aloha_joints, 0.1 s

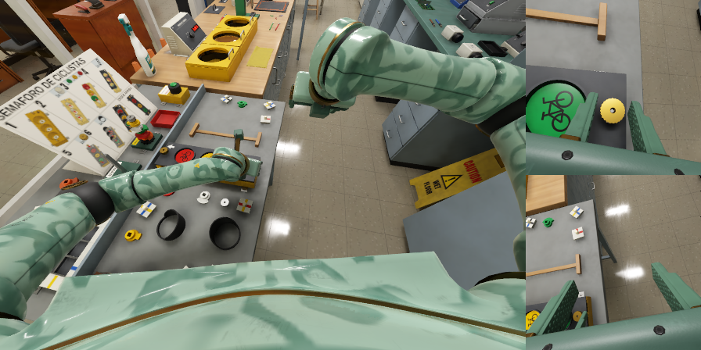R joints 86 37 -76 126 98 -131 -40, 474 -151 314, 63 -11 -77, -22 -97 -4, 90. L joints 52 24 -80 104 43 -80 -98, 478 13 80, 57 -27 -78, -40 -91 2, 38. Torso joints 427. Base. Camera 108 -4 589, 53 -3 -85, -6 -100 0
[0.916, 0.421, -1.402, 1.817, 0.744, -1.394, -1.710, 0.35, 1.502, 0.652, -1.330, 2.203, 1.707, -2.284, -0.692, 0.82, 0.427, 0.000, 0.000, 0.000]

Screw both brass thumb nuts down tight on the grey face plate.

[0.929, 0.429, -1.387, 1.847, 0.774, -1.426, -1.694, 0.35, 1.502, 0.652, -1.330, 2.203, 1.707, -2.284, -0.691, 0.82, 0.427, 0.000, 0.000, 0.000]
